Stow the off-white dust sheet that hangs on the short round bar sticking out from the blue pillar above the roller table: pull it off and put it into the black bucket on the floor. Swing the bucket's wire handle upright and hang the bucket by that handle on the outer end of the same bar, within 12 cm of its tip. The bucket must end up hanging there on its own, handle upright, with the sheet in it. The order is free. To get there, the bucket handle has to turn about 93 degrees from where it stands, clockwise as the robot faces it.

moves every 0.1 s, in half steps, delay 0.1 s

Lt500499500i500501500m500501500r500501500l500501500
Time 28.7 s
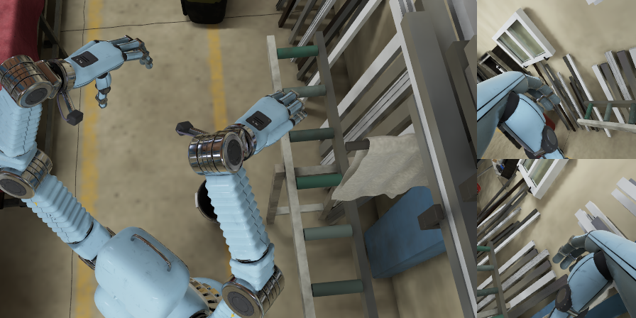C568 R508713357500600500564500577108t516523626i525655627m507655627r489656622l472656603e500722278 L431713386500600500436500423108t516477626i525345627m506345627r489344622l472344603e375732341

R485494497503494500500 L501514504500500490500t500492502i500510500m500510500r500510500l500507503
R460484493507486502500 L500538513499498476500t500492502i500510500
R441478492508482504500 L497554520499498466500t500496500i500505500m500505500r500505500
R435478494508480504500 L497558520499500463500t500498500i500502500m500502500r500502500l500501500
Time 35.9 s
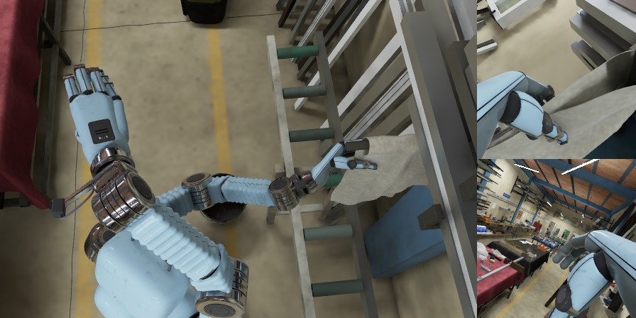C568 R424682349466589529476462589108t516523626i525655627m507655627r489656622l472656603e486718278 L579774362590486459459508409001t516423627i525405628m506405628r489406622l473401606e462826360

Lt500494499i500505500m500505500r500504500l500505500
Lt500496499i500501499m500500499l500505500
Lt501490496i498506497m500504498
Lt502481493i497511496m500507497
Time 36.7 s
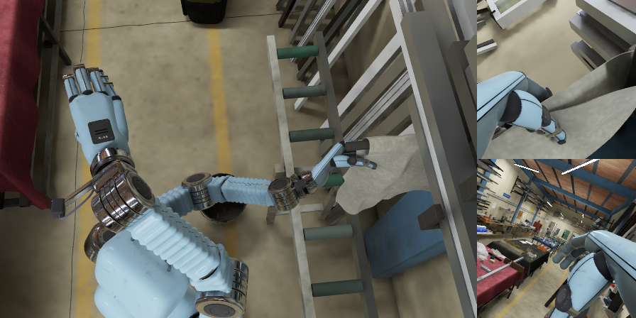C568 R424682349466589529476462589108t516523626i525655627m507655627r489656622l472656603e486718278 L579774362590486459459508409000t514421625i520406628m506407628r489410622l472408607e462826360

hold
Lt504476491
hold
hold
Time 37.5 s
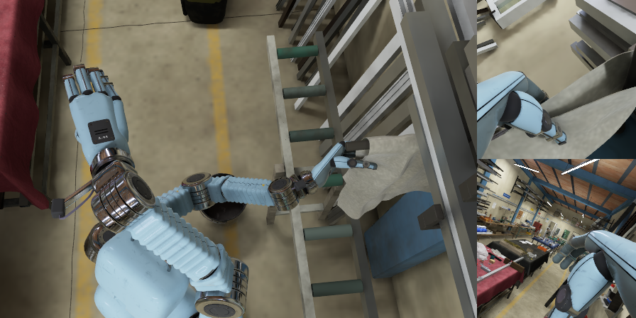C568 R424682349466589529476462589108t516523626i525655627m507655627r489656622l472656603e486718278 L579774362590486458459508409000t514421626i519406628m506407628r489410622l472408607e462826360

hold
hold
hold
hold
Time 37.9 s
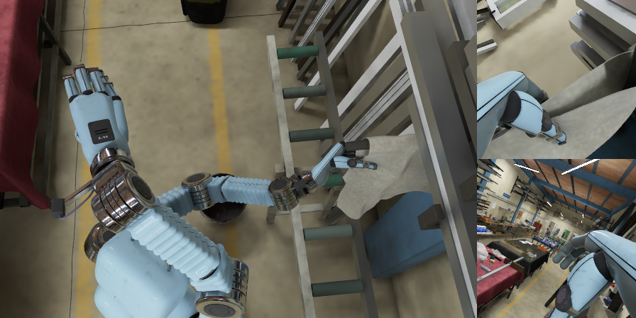C568 R424682349466589529476462589108t516523626i525655627m507655627r489656622l472656603e486718278 L579774362590486458459508409000t514421626i519406628m506407628r489410622l472408607e462826360

hold
hold
hold
hold
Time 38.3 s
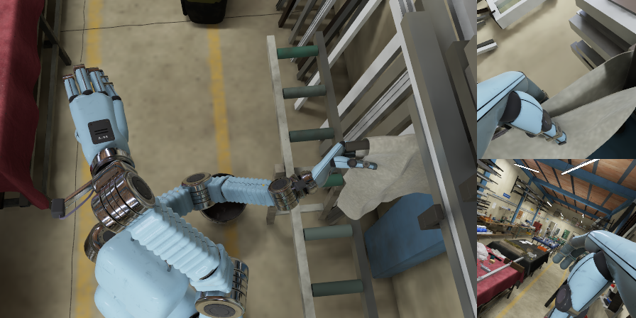C568 R424682349466589529476462589108t516523626i525655627m507655627r489656622l472656603e486718278 L579774362590486458459508409000t514421626i519406628m506407628r489410622l472408607e462826360

hold
hold
hold
hold
hold
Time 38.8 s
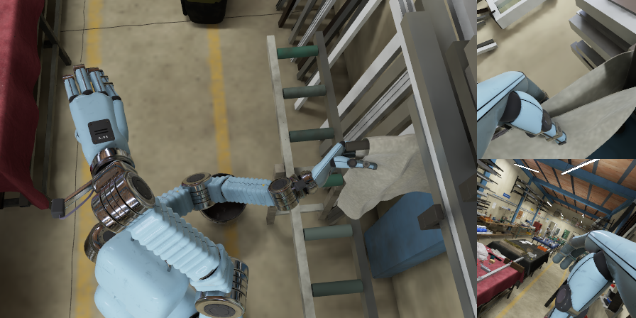C568 R424682349466589529476462589108t516523626i525655627m507655627r489656622l472656603e486718278 L579774362590486458459508409000t514421626i519406628m506407628r489410622l472408607e462826360

L456480498496500505500
L408458495494500512500e459476559
L388448492495500514500e452456572
L388446492497500515500e458458557
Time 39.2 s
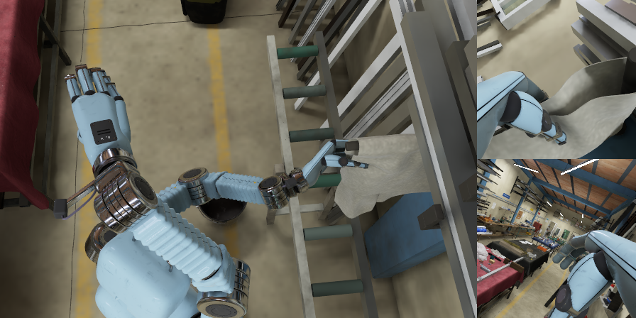C568 R425682349466589529476461589108t516523626i525655627m507655627r489656622l472656603e486718278 L566768362591490459460503409000t514421626i519406628m506407628r489410622l472408607e455821370

R497500500 L393448492495502516500e466460544
L396450489495504514500e464456542
L394456493495508514500
L390458498495514514500
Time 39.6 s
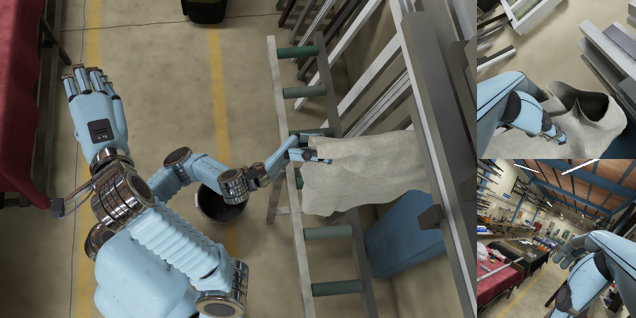C568 R425682349466589529476462589108t516523626i525655627m507655627r489656622l472656603e486718278 L542758360591498459458495409000t514421626i519406628m506407628r489410622l472408607e447813379

L387464501496520511500
L387472504495524506500
L386478506493528508500
L388480508495532506500
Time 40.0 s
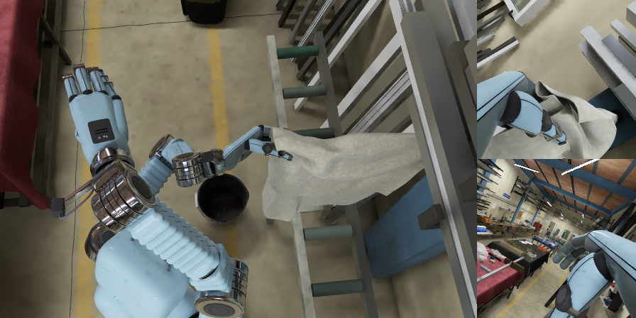C568 R424682349466589529476462589108t516523626i525655627m507655627r489656622l472656603e486718278 L517751361584502445446487417000t514421626i519406628m506407628r489410622l472408607e435810386

L390486511496530505500
L391496518501526504500
L395506527506518505500
L401516538511510504500
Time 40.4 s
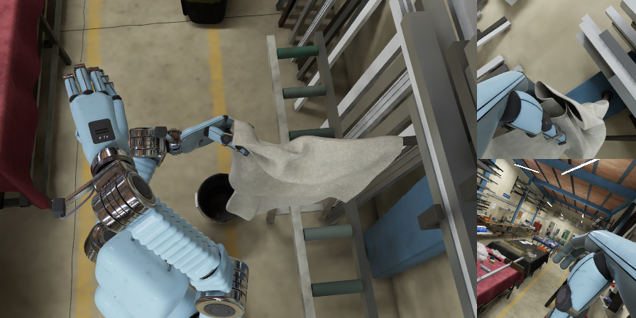C568 R424682349466589529476462589108t516523626i525655627m507655627r489656622l472656603e486718278 L492750364571505430431484429000t514421626i519406628m506407628r489410622l472408607e420814390

L405528547518502504500
L410538554522496503500m500511496
L424550556522492503500e406554486
L439562555524490505500e413562476
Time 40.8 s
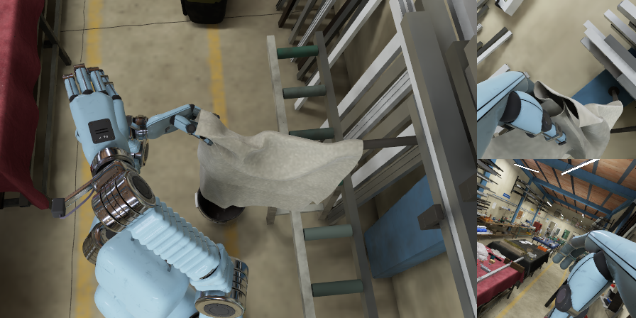C568 R424682349466589529476462589108t516523626i525655627m507655627r489656622l472656603e486718278 L472758375571516432432492427000t514421626i519406628m506407628r489410622l472408607e402824389

L455574552524488505500e446572466
L472584552522488506500
L488592550523488507500
L496598548523488507500
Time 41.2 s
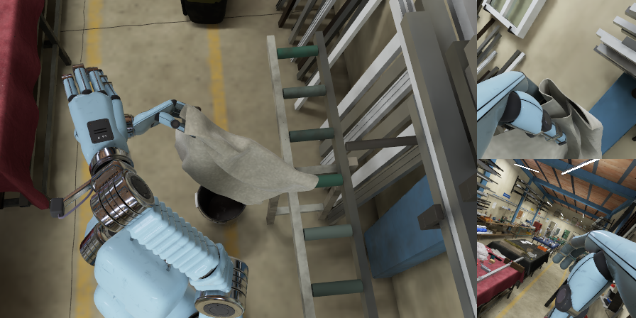C568 R424682349466589529476462589108t516523626i525655627m507655627r489656622l472656603e486718278 L463776387576530443439503421000t514421626i519406628m506407628r489410622l472408607e392841380

L497600548522488509500
L495600546520486507500e489576430
L497600545522486506500e494574424
L500602546522486509500e492564423
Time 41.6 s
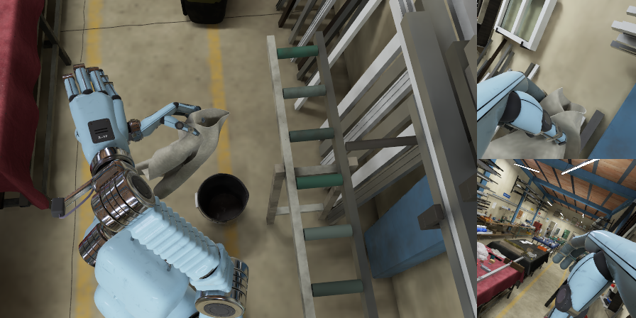C568 R424682349466589529476462589108t516523626i525655627m507655627r489656622l472656603e486718278 L462799399579543457447514417000t514421626i519406628m506407628r489410622l472408607e389859364

L500602546519484511500e492552428
L498602544514482512500e496544432
L500604543508478517500
L502604542503476520500
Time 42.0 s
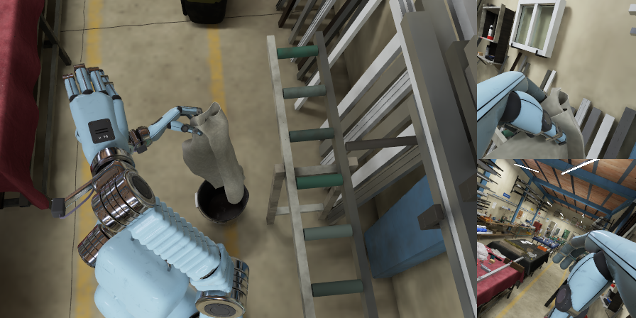C568 R424682349466589529476462589108t516523626i525655627m507655627r489656622l472656603e486718278 L462823410580554473456521413000t514421626i519406628m506407628r489410622l472408607e388869349

L502602542499474521500
L502602539494472522500
L502604539494470525500
L503602540494470525500
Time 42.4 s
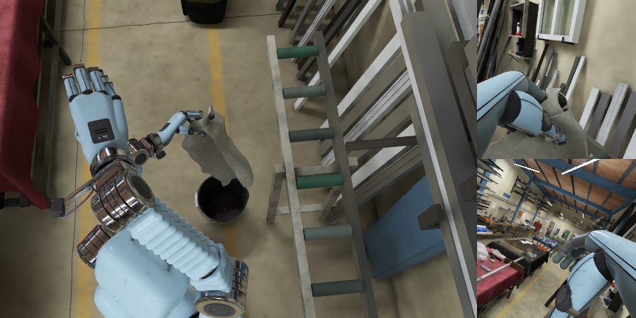C568 R424682349466589529476462589108t516523626i525655627m507655627r489656622l472656603e486718278 L462847420573567487471514405000t514421626i519406628m506407628r489410622l472408607e390873340

L504604542493470523500
L504604542493470523500e536508485
L506602541494470525500e526504495
L504602542494470525500e517498509
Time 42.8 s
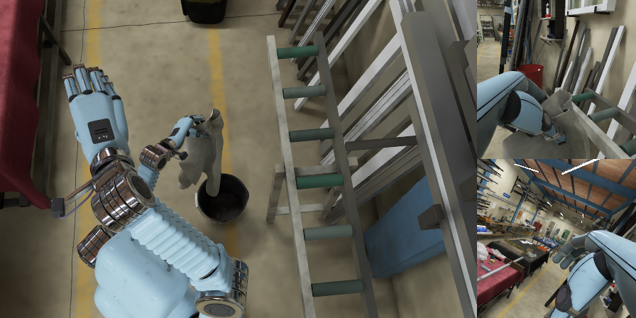C568 R424682349466589529476462589108t516523626i525655627m507655627r489656622l472656603e486718278 L462871430561579498491505401000t514421626i519406628m506407628r489410622l472408607e397875337

L504602542494470525500e522494519
L506598544494470525500e531492524
L506588538496472521500e535490526
L506574531496476518500e528488529
